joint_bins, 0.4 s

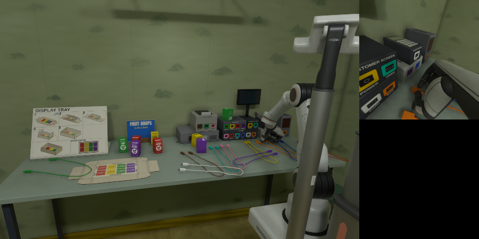R joints 15 22 103 -69 30 109, 731 -245 824, 42 6 -91, 27 -96 6, 3, tips 25 48 154, 26 81 156, 9 64 90, -14 60 80, -31 59 73. Torso joints 344. Base. Camera -563 670 1391, 94 -21 -27, -21 -98 1

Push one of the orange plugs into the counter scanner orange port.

128 129 128 126 128 131 0 128 128 128 128 128 128 128 128 128 128 128 128 128 128 128 128 128 128 128
